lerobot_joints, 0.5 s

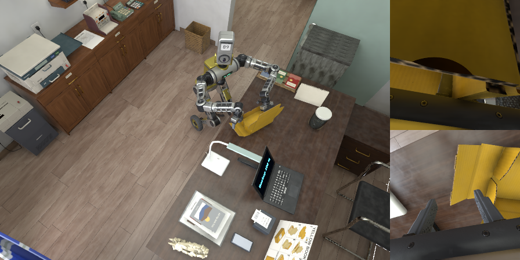R joints 103 40 -82 80 93 -103 23, 523 -235 921, 11 -1 -99, -29 96 -4, 65. L joints 88 36 -93 100 52 -69 69, 575 124 793, 63 -4 -77, 6 100 0, 9. Torso joints 227. Base. Camera 1159 -1085 2540, -42 29 -86, 58 82 0
{"right_j1.pos": 103.2, "right_j2.pos": 40.2, "right_j3.pos": -82.3, "right_j4.pos": 79.6, "right_j5.pos": 92.9, "right_j6.pos": -103.4, "right_j7.pos": 23.3, "right_grip.pos": 59, "left_j1.pos": 88.2, "left_j2.pos": 36.3, "left_j3.pos": -92.6, "left_j4.pos": 100.5, "left_j5.pos": 51.9, "left_j6.pos": -69.3, "left_j7.pos": 68.9, "left_grip.pos": 8, "t1.pos": 226.9, "forward.pos": 0.0, "left.pos": 0.0, "turn_left.pos": 0.0}

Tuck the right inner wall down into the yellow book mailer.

{"right_j1.pos": 102.5, "right_j2.pos": 45.0, "right_j3.pos": -82.6, "right_j4.pos": 78.2, "right_j5.pos": 92.3, "right_j6.pos": -103.1, "right_j7.pos": 36.7, "right_grip.pos": 59, "left_j1.pos": 87.5, "left_j2.pos": 36.1, "left_j3.pos": -93.2, "left_j4.pos": 100.4, "left_j5.pos": 49.9, "left_j6.pos": -69.0, "left_j7.pos": 70.2, "left_grip.pos": 0, "t1.pos": 226.0, "forward.pos": 0.0, "left.pos": 0.0, "turn_left.pos": 0.0}
